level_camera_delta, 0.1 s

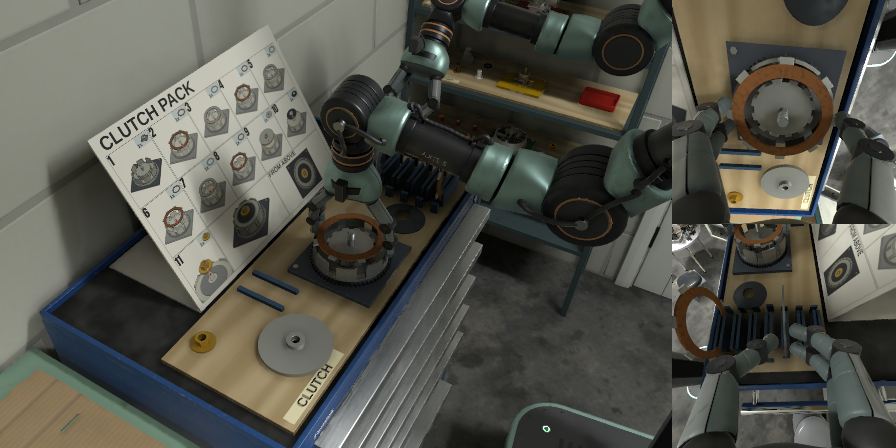R 129 647 1016, -36 71 -61, -86 0 50, 12, tips 0 -15 145, 12 14 147, -12 14 146. L 29 687 743, 2 100 4, 87 0 -49, 112, tips 0 66 146, 12 -65 147, -12 -62 147. Base. Camera 757, 0 67 74, 100 -1 0

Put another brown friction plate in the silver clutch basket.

R496506493500500500495t500504500i500496500m500496500 L500501499500500500485t500492502i500509502m500503501 B500500500
